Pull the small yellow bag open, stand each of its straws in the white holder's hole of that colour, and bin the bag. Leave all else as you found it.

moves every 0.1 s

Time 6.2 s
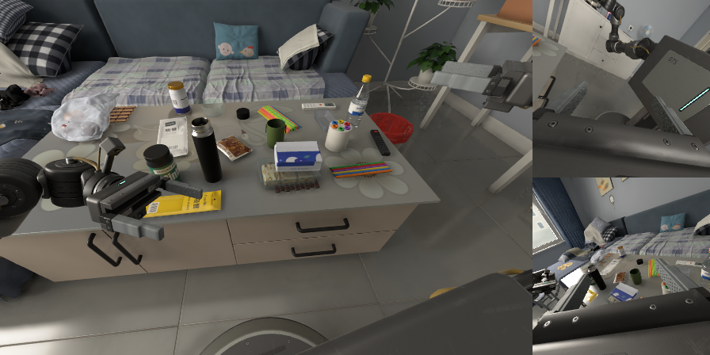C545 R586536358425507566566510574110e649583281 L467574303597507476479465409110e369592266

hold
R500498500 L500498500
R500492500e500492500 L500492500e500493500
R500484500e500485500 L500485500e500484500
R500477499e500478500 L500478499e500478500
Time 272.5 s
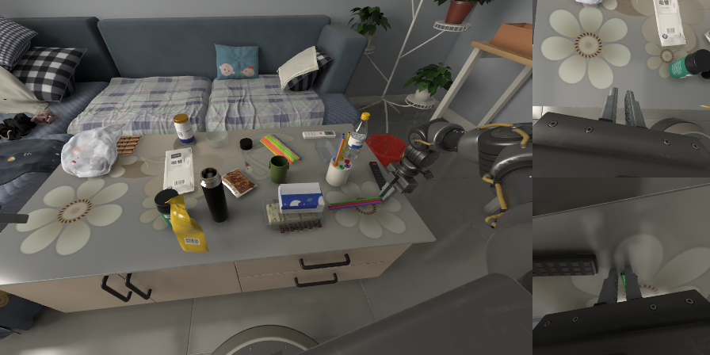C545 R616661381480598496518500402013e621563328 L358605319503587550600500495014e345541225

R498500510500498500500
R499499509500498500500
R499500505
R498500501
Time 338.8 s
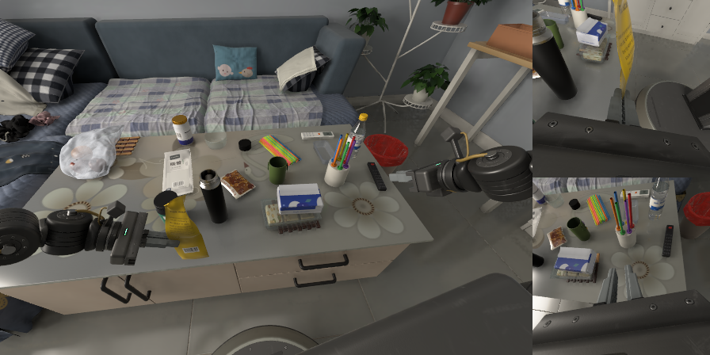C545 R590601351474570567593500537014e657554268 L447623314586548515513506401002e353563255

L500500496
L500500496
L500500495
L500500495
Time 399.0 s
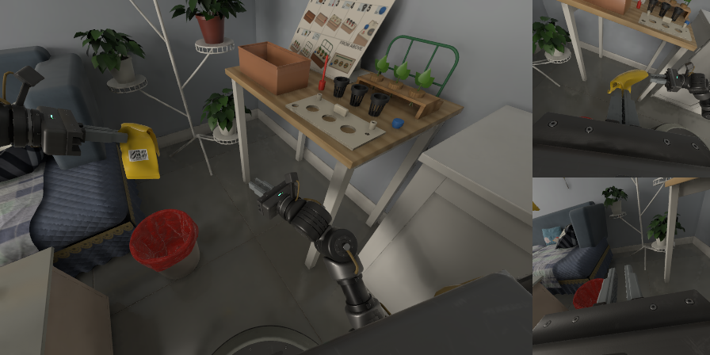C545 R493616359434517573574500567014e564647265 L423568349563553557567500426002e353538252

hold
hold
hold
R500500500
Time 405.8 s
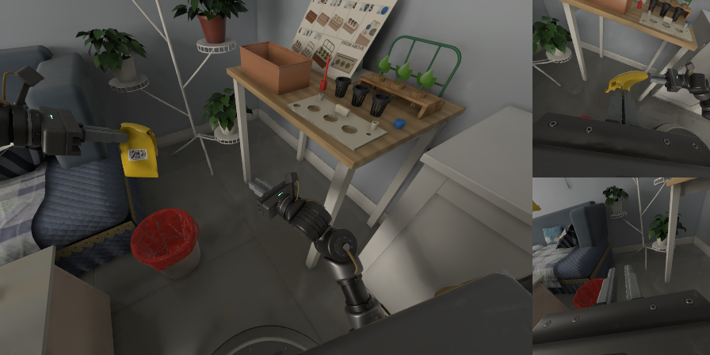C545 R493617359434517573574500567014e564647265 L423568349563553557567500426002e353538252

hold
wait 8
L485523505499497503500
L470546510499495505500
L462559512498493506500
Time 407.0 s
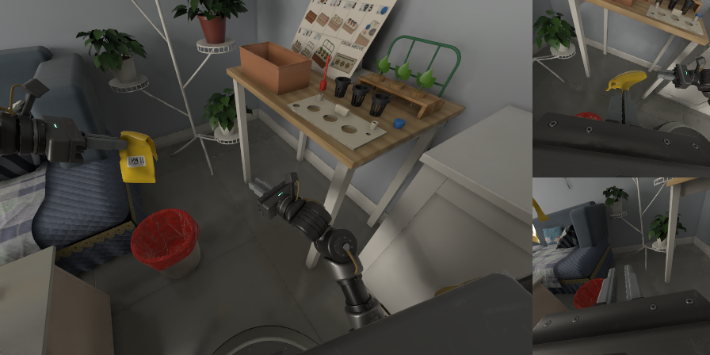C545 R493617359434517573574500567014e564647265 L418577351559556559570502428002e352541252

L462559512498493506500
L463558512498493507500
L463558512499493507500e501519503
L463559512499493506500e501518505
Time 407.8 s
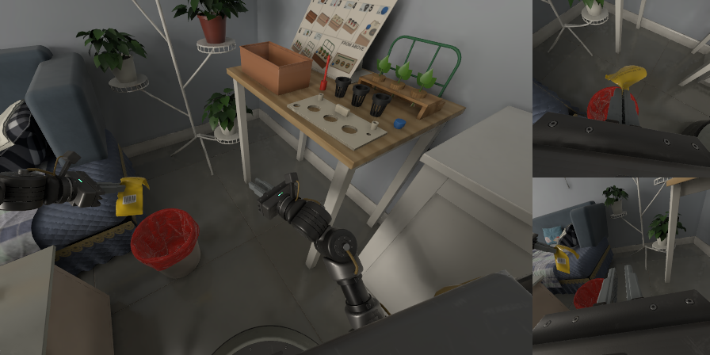C545 R493617359434517573574500567014e564647265 L389626360536567565581512442002e354559256

L482563505499495504500
L488563504499496503500
L492562503499496503500
L496562502500497503500
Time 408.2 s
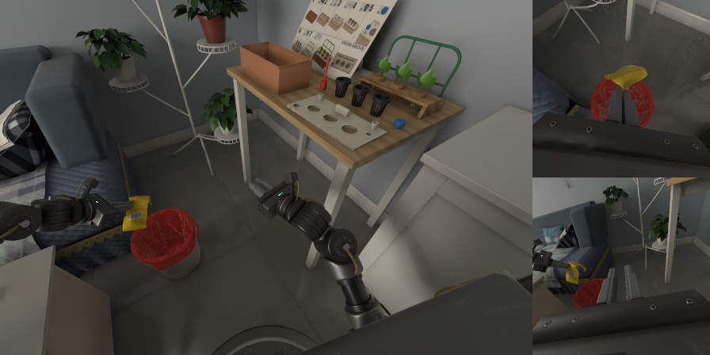C545 R493617359434517573574500567014e564647265 L383652361529570565583515447002e358573261

L499563501500497503500
L500564500500497503500
L500561500500497502500
L500555500500497502500
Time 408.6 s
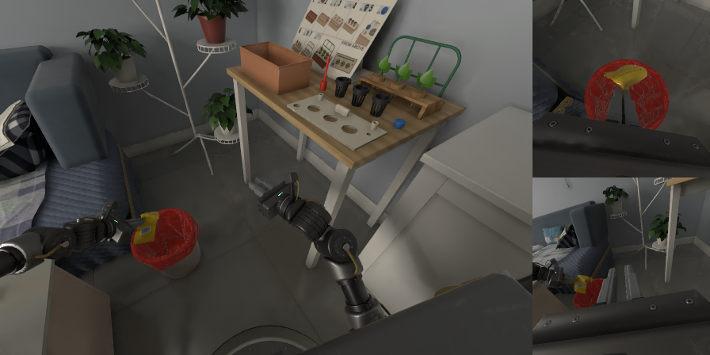C545 R493617359434517573574500567014e564647265 L382675362524571566584518449002e368589266

L501545500
L501537500
L501533500
L500520500
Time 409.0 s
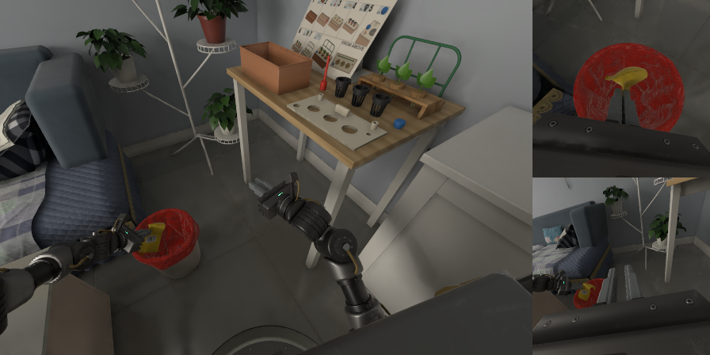C545 R493617359434517573574500567014e564647265 L382695361522572566585519451002e379602269

L500507500
hold
hold
hold
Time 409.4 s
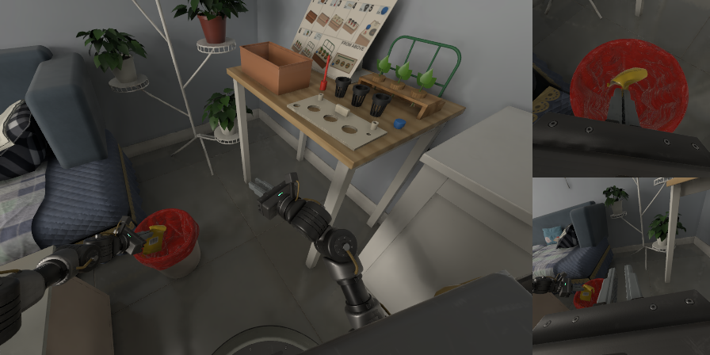C545 R493617359434517573574500567014e564647265 L382696361522572566585519451002e381603270

hold
hold
hold
hold
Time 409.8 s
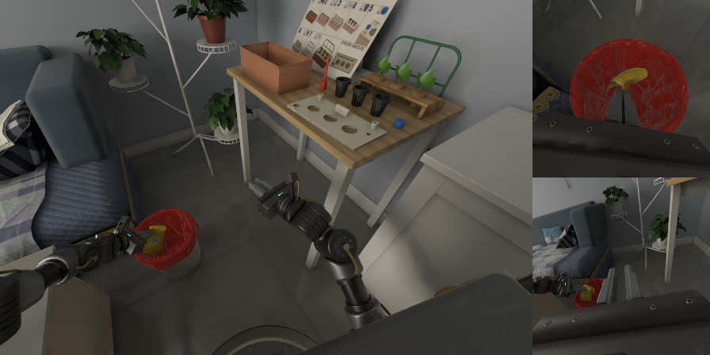C545 R493617359434517573574500567014e564647265 L382696361522572566585519451002e381603270

hold
hold
hold
hold
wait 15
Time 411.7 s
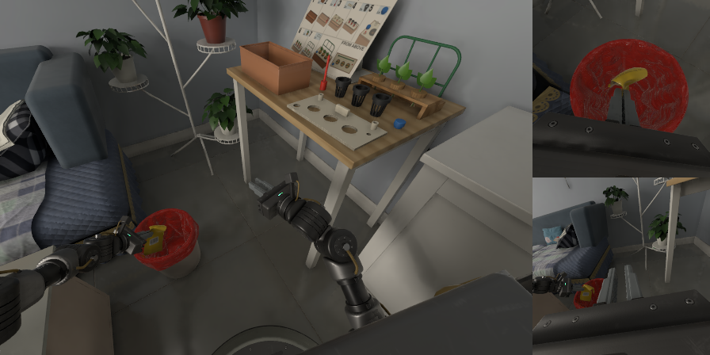C545 R493617359434517573574500567014e564647265 L382696361522572566585519451002e380603270

L500500500500500500540
L500500500500500500540
L500500500500500500540
L500500500500500500529
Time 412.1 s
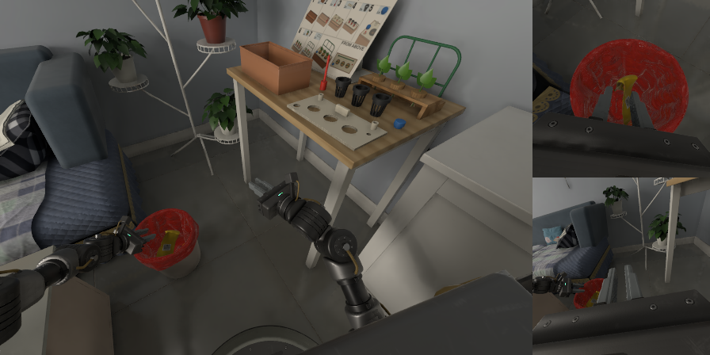C545 R493617359434517573574500567014e564647265 L382696361522572566585519451037e381603270

hold
hold
hold
hold
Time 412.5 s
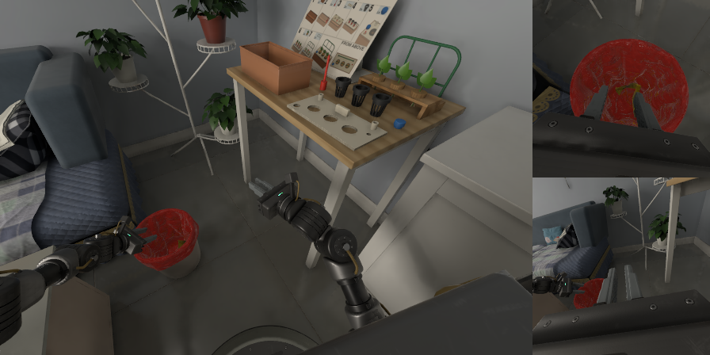C545 R493617359434517573574500567014e564647265 L382696361522572566585519451045e381603270

hold
hold
L500498499
L497487491
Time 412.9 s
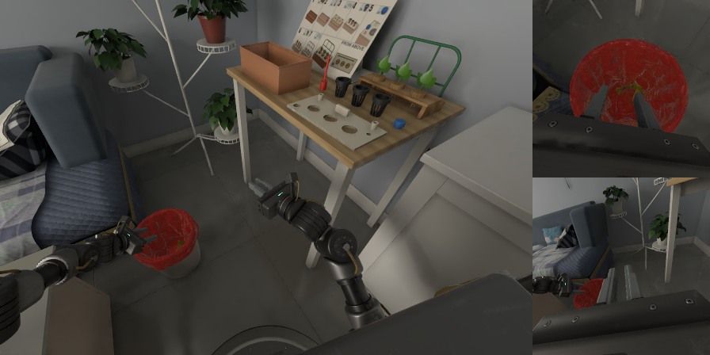C545 R493617359434517573574500567014e564647264 L382696361522572566585519451045e380603270

L493474482
L491466476
L492462476
L494457480
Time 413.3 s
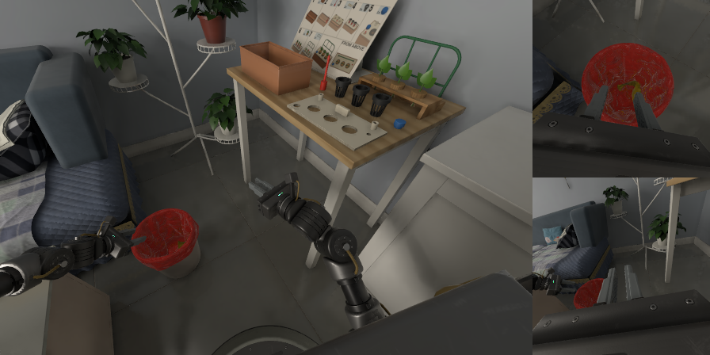C545 R493617359434517573574500567014e564647265 L379682352521572566585520451045e365592259

L495451485e471461479
L496446490
L497444492
L498443494
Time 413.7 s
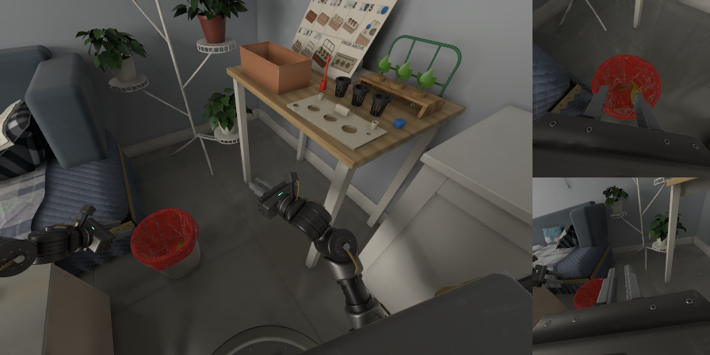C545 R493616359434517573574500567014e564647265 L378660347521572566585520451045e354577251

L498443494
L498443495
L498445495
L498463496
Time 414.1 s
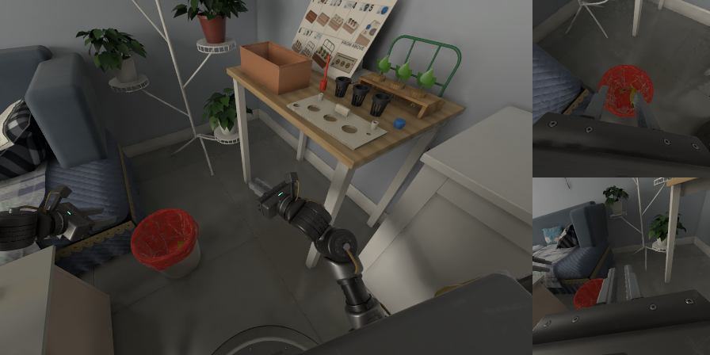C545 R493616359434517573574500567014e564647265 L377637345522571567585520451045e349564244

hold
L500499500
hold
hold
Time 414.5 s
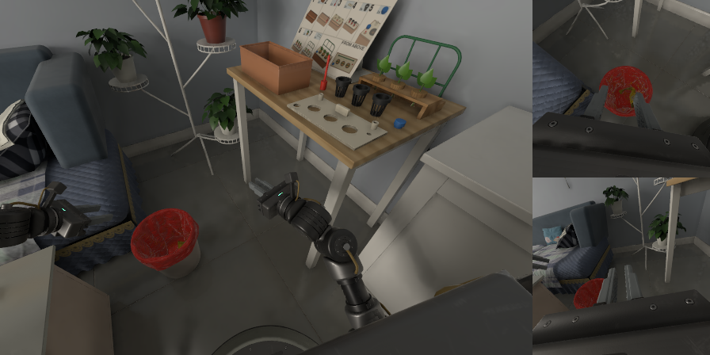C545 R493616359434517573574500567014e564647265 L377636345522572566585519451045e349562242

hold
hold
hold
hold
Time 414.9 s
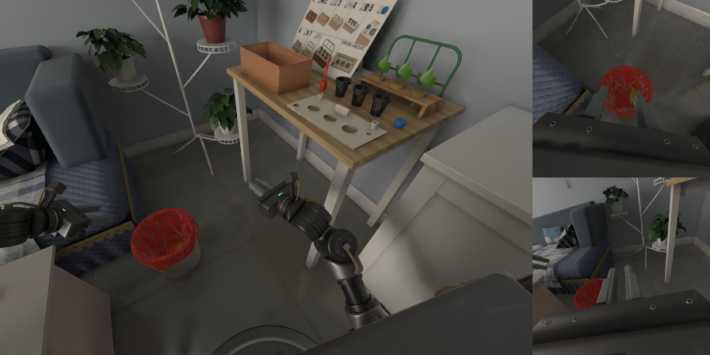C545 R493616359434517573574500567014e564647265 L377636345522572566585519451045e349562242

hold
hold
hold
hold
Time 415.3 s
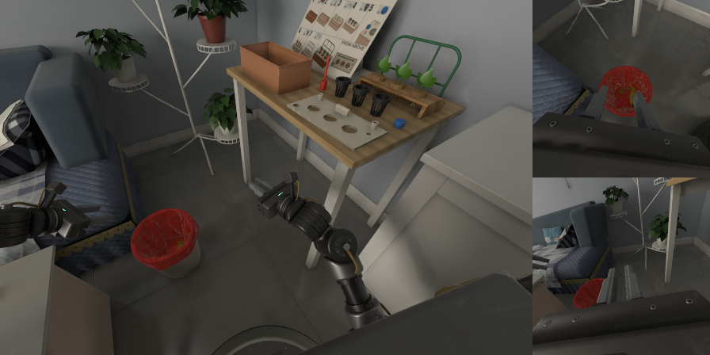C545 R493616359434517573574500567014e564647265 L377636345522572566585519451045e349562242

done
